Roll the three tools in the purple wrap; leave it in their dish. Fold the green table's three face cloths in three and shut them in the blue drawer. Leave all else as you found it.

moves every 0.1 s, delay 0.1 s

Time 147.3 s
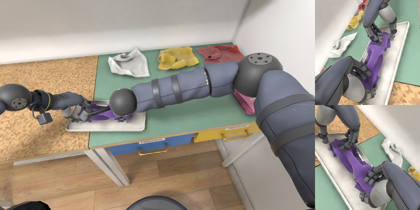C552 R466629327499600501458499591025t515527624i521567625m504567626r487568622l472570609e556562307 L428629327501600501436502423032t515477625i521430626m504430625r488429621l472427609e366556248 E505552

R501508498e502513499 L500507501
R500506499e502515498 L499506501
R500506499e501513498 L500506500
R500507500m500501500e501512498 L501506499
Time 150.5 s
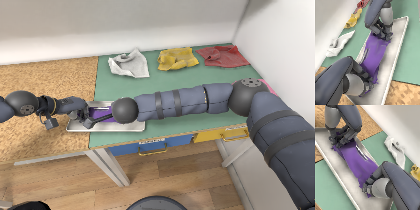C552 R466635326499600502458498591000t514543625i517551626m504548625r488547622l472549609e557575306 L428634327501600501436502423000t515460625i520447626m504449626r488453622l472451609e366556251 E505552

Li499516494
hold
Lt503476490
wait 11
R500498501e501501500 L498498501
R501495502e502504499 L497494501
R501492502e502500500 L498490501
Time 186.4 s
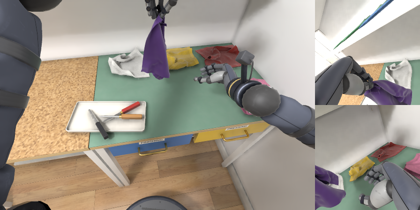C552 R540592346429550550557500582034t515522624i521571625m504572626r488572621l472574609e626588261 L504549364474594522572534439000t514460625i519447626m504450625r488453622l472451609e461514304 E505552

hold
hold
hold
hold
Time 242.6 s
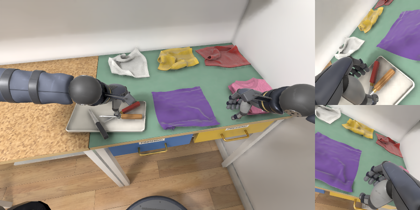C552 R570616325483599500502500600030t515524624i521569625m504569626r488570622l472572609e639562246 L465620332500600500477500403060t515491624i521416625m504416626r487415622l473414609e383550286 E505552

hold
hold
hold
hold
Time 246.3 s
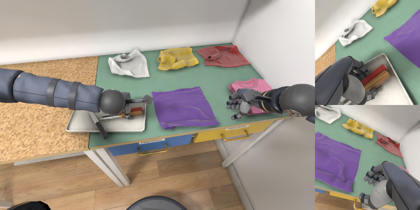C552 R570616325483599500502500600030t515524624i521569625m504569626r488570622l472572609e639562246 L471635337500600500512500401031t516478624i521432625m504432625r487433621l473434609e398558301 E505552

Lm500506498
Lt500481495
Lr501503499
hold
hold
Lr500502499
Lt500481495
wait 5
Lt499481495
hold
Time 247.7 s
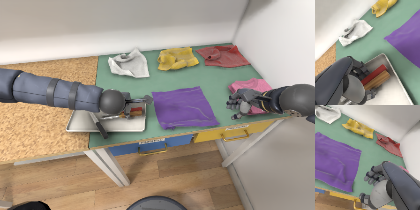C552 R570616325483599500502500600030t515524624i521569625m504569626r488570622l472572609e639562246 L471634337500600500512500401031t516478624i521432626m504432625r487433621l473435609e398558301 E505552

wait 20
Lm500505499
hold
hold
Li500512497
hold
hold
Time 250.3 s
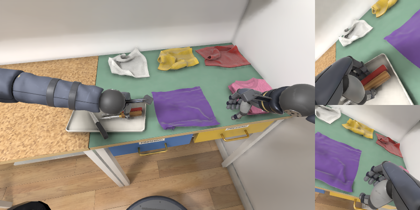C552 R570616325483599500502500600030t515524624i521569625m504569626r488570622l472572609e639562246 L471634337500600500512500401031t515478624i521432626m504432626r487433621l473435609e398558301 E505552

Lt501481495
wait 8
Lm500506498
hold
hold
hold
hold
hold
hold
R509495506500505499500 L500493500
R519489513500510497500 L500486500
R522487515500512496500 L500483500
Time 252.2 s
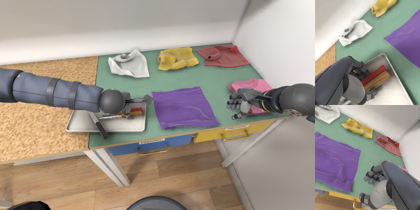C552 R571615326484599501505500600030t515524624i521569625m504569626r488570622l472572609e639561246 L471633336500600500512500401031t515478624i522432626m503432626r487433621l473435609e398558300 E505552

R520488515499512496500 L500485500
R519489515499512496500 L500488500
R519489516499512496500 L501490500
R518490516499513497500 L507492500500499500500e508493505
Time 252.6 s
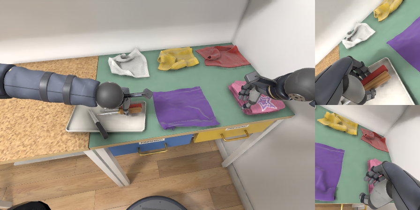C552 R582610333490600502525500597030t515524624i521569625m504569626r488570622l472572609e637560251 L471627337500600500512500401031t515478624i522432626m503432626r487433621l473435609e397555300 E505552

R518490517499513497500 L515494501500498500500
R518490518499512497500e495494515 L527495502
R518490519499512497500 L537495503500498500500r501502500
R517491519499512497500 L545496504
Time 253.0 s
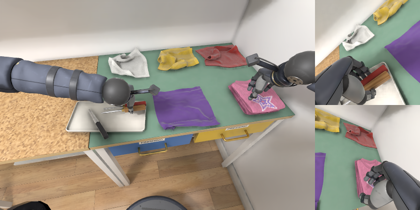C552 R590605341495600502543501590030t515524624i521569625m504569626r488570622l472572609e635558257 L480624337500600500514500401031t515478624i522432626m503432626r487433621l473435609e408553307 E505552

R515492518499512498500 L550497504500499500500e549501521
R513492516499512498500 L550497503500498500500r500503499e551501518
R511494513499512497500 L548497503e549502514
R508496510499510498500 L544499502500499500500e545503510
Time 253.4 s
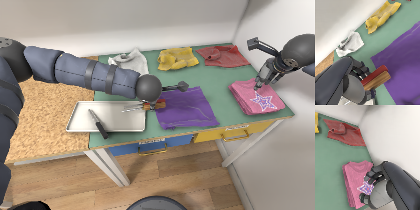C553 R596602348498600501557501582030t515524624i521569625m504569626r488570622l472572609e633558263 L498623339500600500517500401031t515478624i522432626m503432626r488433622l473435609e424554313 E505552

R505497509500507499500 L541500503500499500500
R504497508500505499500 L541502502500499499500i499512496
R504498507500504499500 L543504502501499499500
R503499505500504500500 L542505502501499500500m501505498e543506499
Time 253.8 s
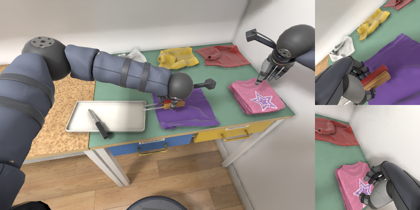C552 R599600352500600500566500575030t515524624i521569625m504569626r488570622l472572609e630557268 L517623340500600499518499402031t515478624i522432625m503432626r488433622l473435609e443556316 E505552

R503499505500504500500 L539506502500499500500i499511497
R502498504500504500500 L533506502500499500500e532514495
R501498503500504500500 L525506502e523518495
L515507501501499499500e513516496
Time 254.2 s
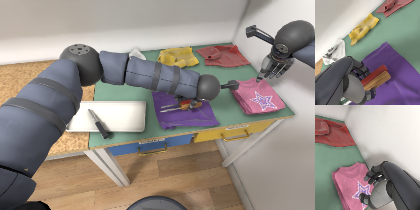C553 R600600355500600500571500570030t515524624i521569625m504569626r488570622l472572609e628557270 L534626341499600499520499402031t515478624i521432625m504432625r488433622l473435609e460561315 E505552

R500500500500502500500 L507507500e507514497
R500499500 L504507500e503513497
L502508500m500505499e501514497
L500509500e500512498
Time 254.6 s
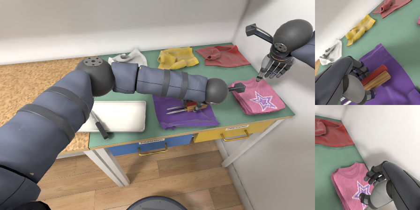C552 R600600355500600500573500568030t515524624i521569625m504569626r488570622l472572609e628557271 L539629342500600500521500402031t515478624i521432625m504432625r488433622l473435609e464567314 E505552

L500509501e500512498
L500509501e500514497
L500508500t502481495e500513497
L500506499e500508498
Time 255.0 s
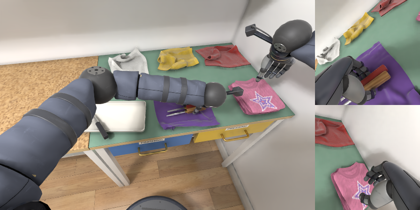C553 R600600355500600500573500568030t515524624i521569625m504569626r488570622l472572609e628557271 L539634342500600500521500402031t515478624i521432625m504432626r488433622l473435609e464575312 E505552

Le500501500
Lt501481495
hold
Lt500486497i500509498m500504499r500501500
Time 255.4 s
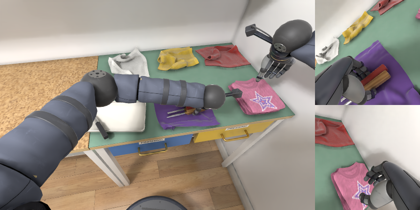C552 R600600355500600500573500568030t515524624i521569625m504569626r488570622l472572609e628557271 L539635342500600500521500402031t516478624i521432625m504432626r488433622l473435609e464575312 E505552

Lt500495499i500503499m500501499
R500500500 Lt500501500i500499500m500499500r500499500l500499500
Lt500502500i500498500m500498500r500498500l500497500
Lt500503500i500497500m500497500r500496500l500496500
Lt500504500i500496500m500496500r500495500l500495500
Lt500502500i500496500m500494500r500493500l500489500
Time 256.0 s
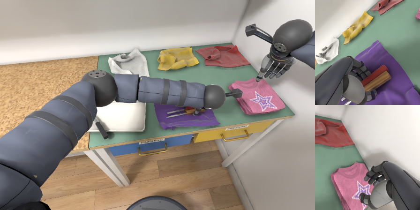C552 R600600355500600500573500568030t515524624i521569625m504569626r488570622l472572609e628557271 L539634342500600500521500402037t516481624i521429625m504430626r488430622l473432609e464575312 E505552

Lt499500500i500497500
Lt500499500
hold
hold
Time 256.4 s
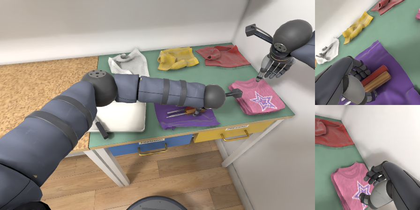C552 R600600355500600500573500568030t515524624i521569625m504569626r488570622l472572609e628557271 L539634342500600500521500402042t515482624i521425625m504424626r488424622l473422609e464575312 E505552

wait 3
L500492500e499504499
L500484500e498505499
L499482500
L499483500
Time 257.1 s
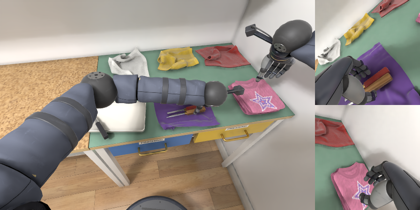C552 R600600355500600500573500568030t515524624i521569625m504569626r488570622l472572609e628557271 L539629342500600500521500402042t515482624i521425625m504424626r488424622l473422609e463576312 E505552

L496485499500504500500
L491488497500509500500
L482488495500513500500
L472488493500514500500
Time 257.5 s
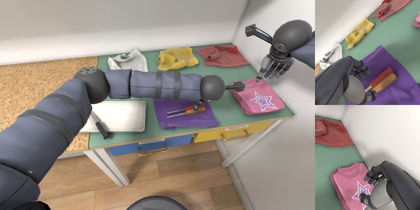C552 R600600355500600500573500568030t515524624i521569625m504569626r488570622l472572609e628557271 L535624341500600500509500400042t515482624i521425625m504424626r488424622l473422609e456573314 E505552

L462489490500514500500
L456490488499514500500e445492500
L451491487499514500500e440488496
L449492486500514500500
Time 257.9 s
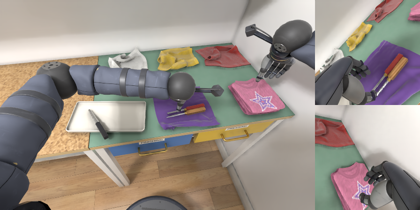C552 R600600355500600500573500568030t515524624i521569625m504569626r488570622l472572609e628557271 L517619336500600500488500401042t515482624i521425625m504424626r488424622l473422609e432569314 E505552

L449493486500514500500
L451494487499514501500
L454496488499514501500
L456497488499514500500e445489469
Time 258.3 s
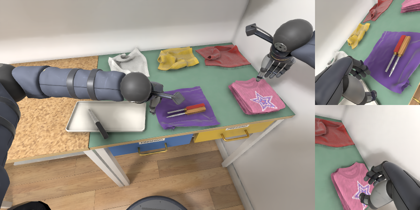C552 R600599355500600500573500568030t515524624i521569625m504569626r488570622l472572609e628557271 L495616330500600500467500406042t515482624i521425625m504424626r488424622l473422609e406566305 E505552

L456498488500514500500
L455498487500514500500
L453499487499514500500
L453499487499514500500
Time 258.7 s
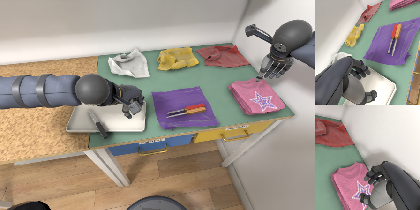C552 R600600355500600500573500568030t515524624i521569625m504569626r488570622l472572609e628557271 L476616324500600500447500415042t515482624i521425625m504424626r488424622l473422609e383562286 E505552

L455499488500514500500
L458499489500514500500
L463499490500515500500
L467500491500514501500
